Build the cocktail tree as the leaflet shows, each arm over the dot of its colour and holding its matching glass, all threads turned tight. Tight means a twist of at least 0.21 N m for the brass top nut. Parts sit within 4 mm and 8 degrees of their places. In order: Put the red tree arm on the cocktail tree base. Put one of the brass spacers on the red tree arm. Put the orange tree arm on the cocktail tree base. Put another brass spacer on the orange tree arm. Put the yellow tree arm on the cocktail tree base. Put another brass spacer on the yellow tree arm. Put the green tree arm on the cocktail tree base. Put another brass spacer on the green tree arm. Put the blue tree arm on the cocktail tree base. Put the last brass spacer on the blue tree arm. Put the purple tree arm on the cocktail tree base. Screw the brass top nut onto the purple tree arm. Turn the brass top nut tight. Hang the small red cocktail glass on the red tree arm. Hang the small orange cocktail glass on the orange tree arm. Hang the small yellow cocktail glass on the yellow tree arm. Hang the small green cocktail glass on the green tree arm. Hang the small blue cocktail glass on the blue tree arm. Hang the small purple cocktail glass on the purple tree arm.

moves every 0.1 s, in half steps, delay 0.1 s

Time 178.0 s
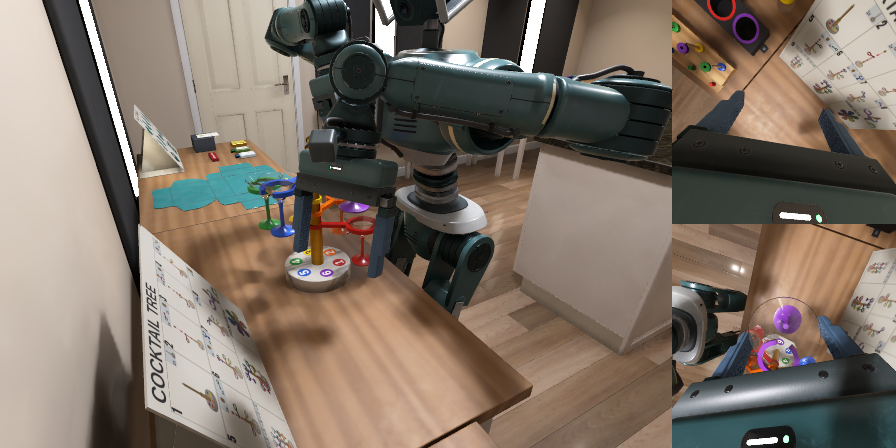C527 R506551414522597486445500416087e471503492 L498567348486597478417500555100e580528358

hold
R484498515
R469498531
R466498542
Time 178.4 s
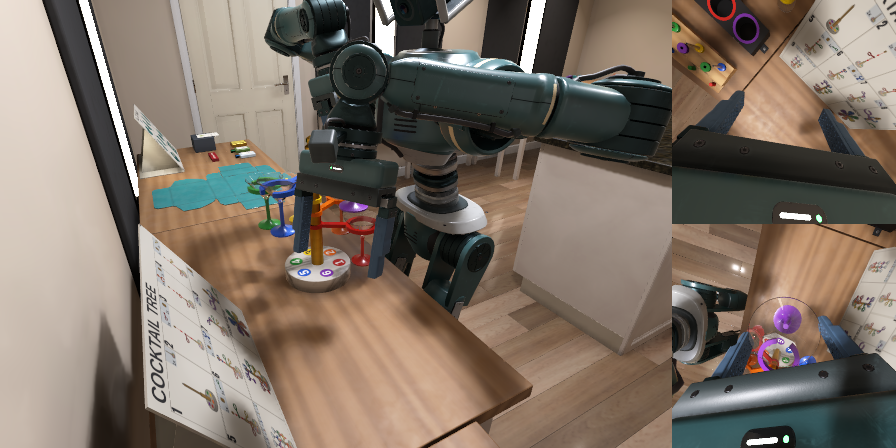C527 R505551415521597486445500416087e470503493 L498567348486597478417500555100e580528358

R473500549501500501500
R478504550
R480510545e478496545
R486524530
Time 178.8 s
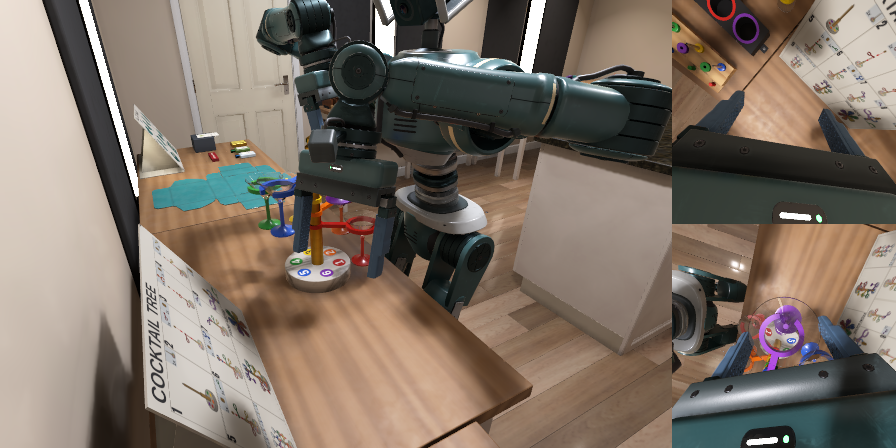C527 R498551425521597486445500417087e463503503 L498567348486597478417500555100e580528358

R492538517
R497544506
R499542501
R500526500
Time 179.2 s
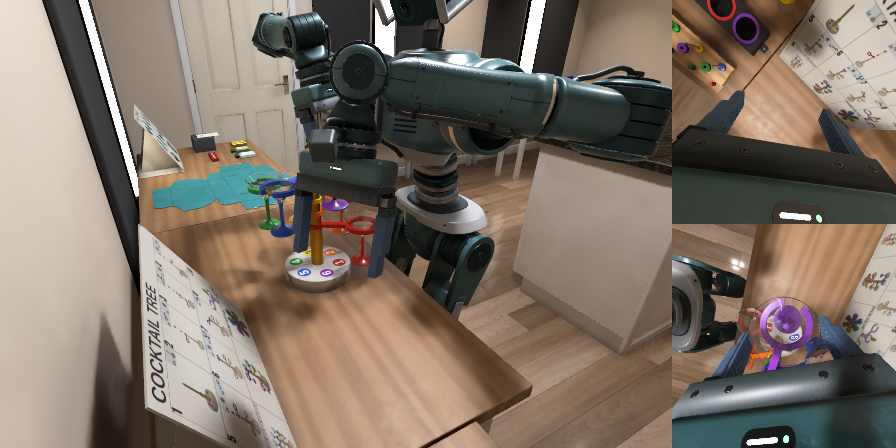C527 R497557429521597487445500417087e460505507 L498567348486597478417500555100e580528358

hold
hold
hold
R499504499
R499508499
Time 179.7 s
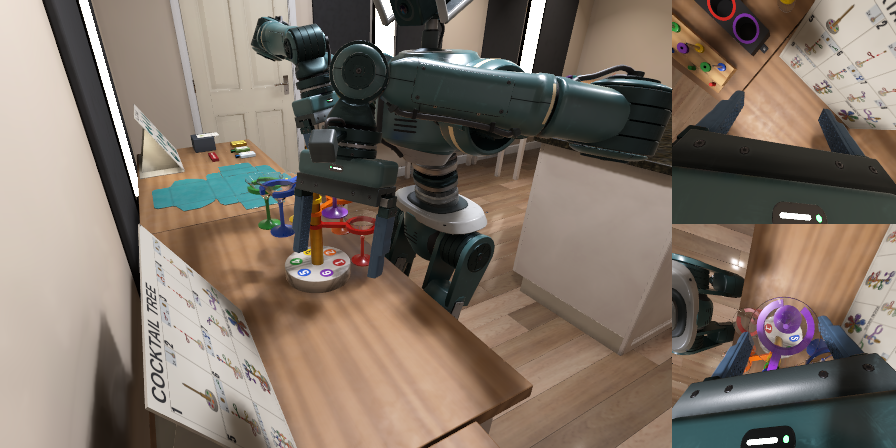C527 R497562429521597487445501417087e460506507 L498567348486597478417500555100e580528358

R500512500499500499500
R503512500
hold
R500502500
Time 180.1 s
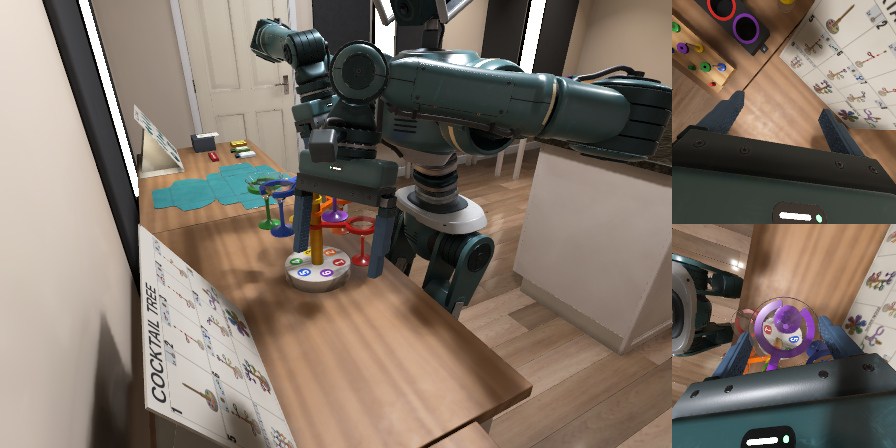C527 R496564429522597486445500417087e459508507 L498567348486597478417500555100e580528358

hold
hold
R500500500500500500513
hold
hold
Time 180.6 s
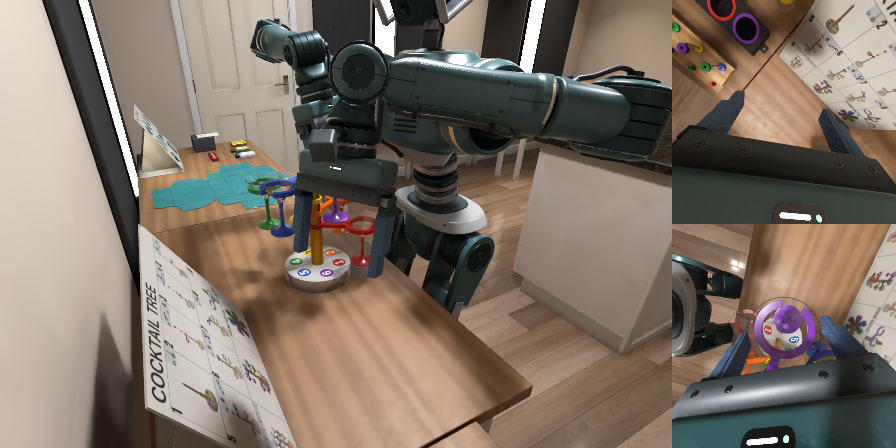C527 R497564429522597486445500417093e459508507 L498567348486597478417500555100e580528358

hold
R499486501
R499462504
R493448513
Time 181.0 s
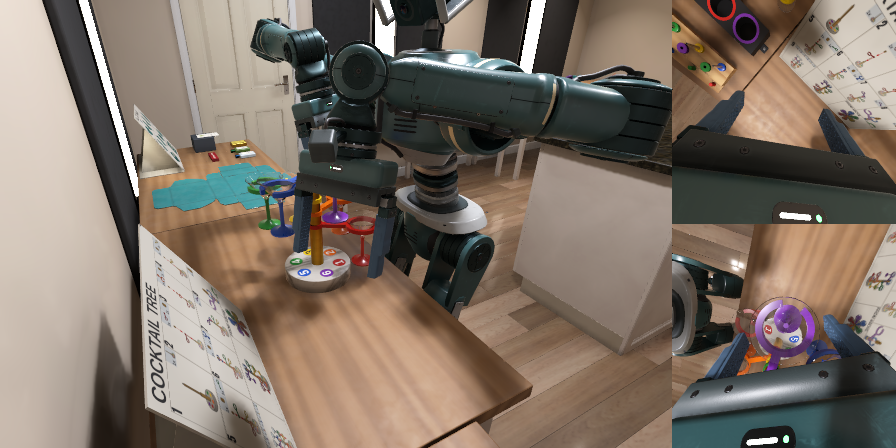C527 R496562429522597486445500417100e459507507 L498567348486597478417500555100e580528358

R488448524500502500500
R478464547
R466482572e480490577
R454496594
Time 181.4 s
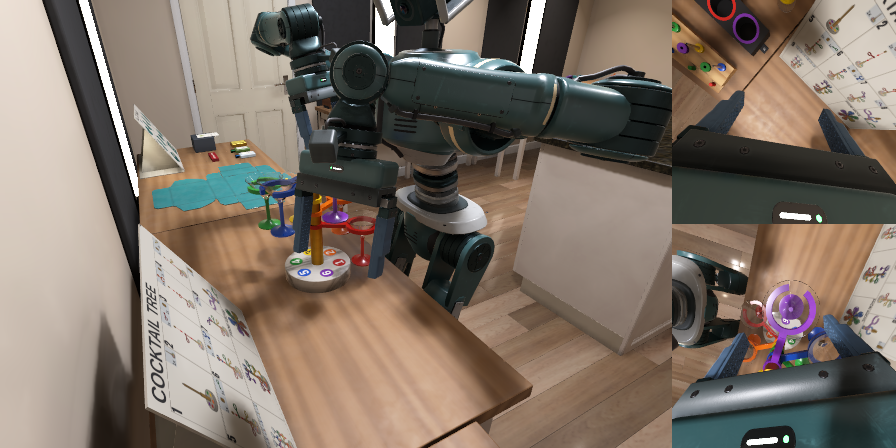C527 R493553437521597486444500417100e458504513 L498568348486597478417500555100e580528358

R446502605500502500500
R439504610
R437504611e489524621
R439506613e500526620
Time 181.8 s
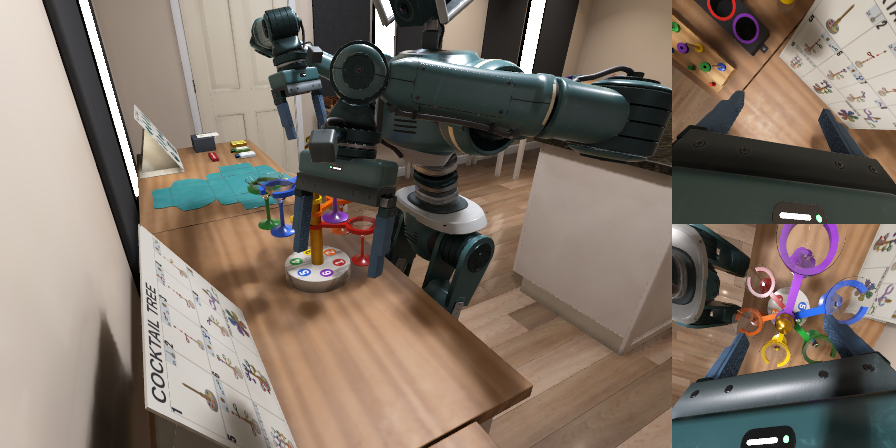C527 R481553459521596485443499418100e453506536 L498567348486597478417500555100e580528358

R440508614e508532617
R442510615e517538614
R443510617501498501500e527540612
R445508615e535540603
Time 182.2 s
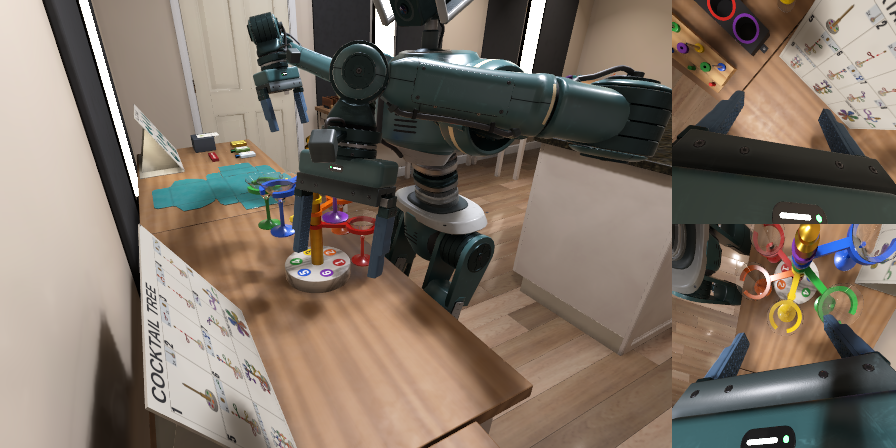C527 R470555480522596485443500418100e454513562 L498567348486597478417500555100e580528358

R446508614e540542595
R453508601503498500500e540536578
R462506579
R475502550
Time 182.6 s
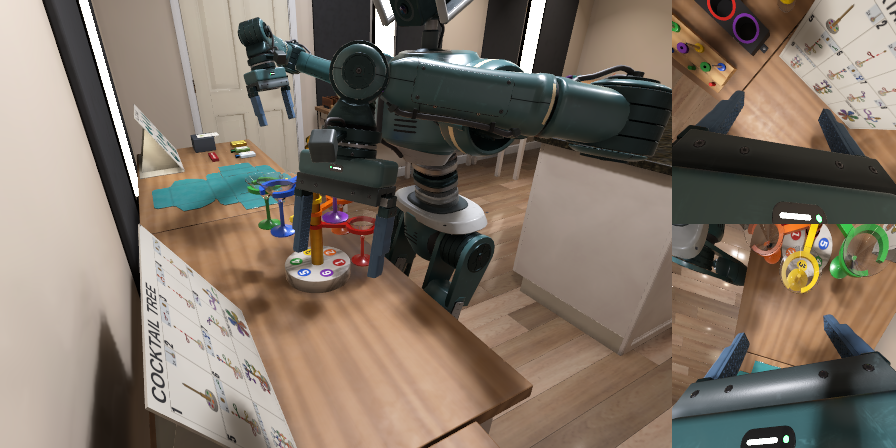C527 R459557506522596485444500417100e462521582 L498567348486597478417500555100e580528358

hold
R497500503
hold
hold
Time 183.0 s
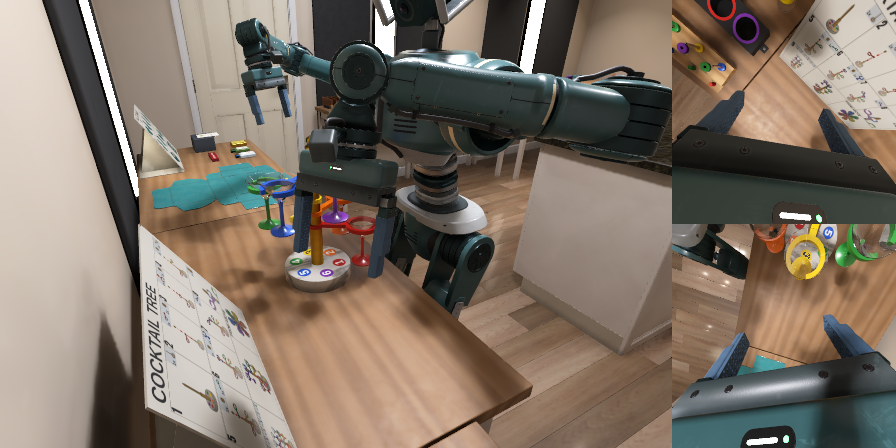C527 R457557510522597486445500417100e465524586 L498567348486597478417500555100e580528358

hold
hold
hold
hold
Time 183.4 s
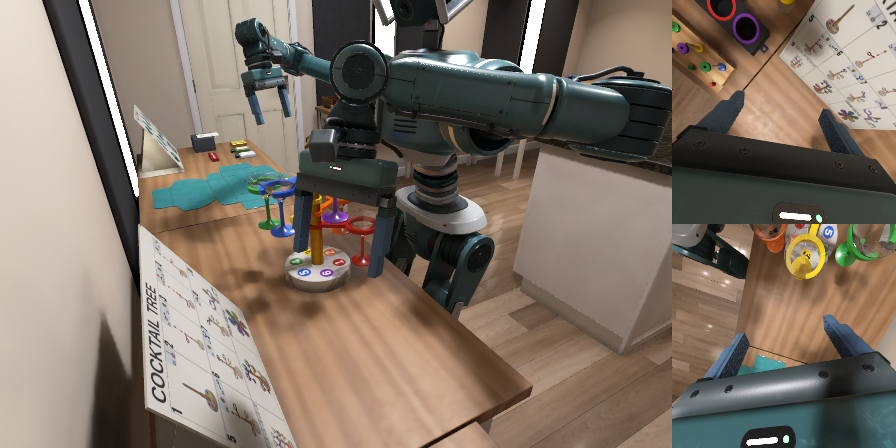C527 R457557510522597486445500417100e465524586 L498567348486597478417500555100e580528358

hold
hold
hold
hold
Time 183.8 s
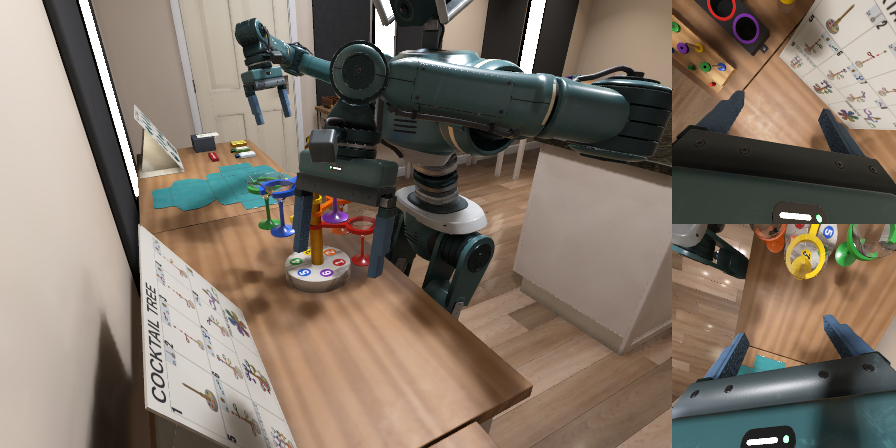C527 R457557510522597486445500417100e465524586 L498567348486597478417500555100e580528358

done
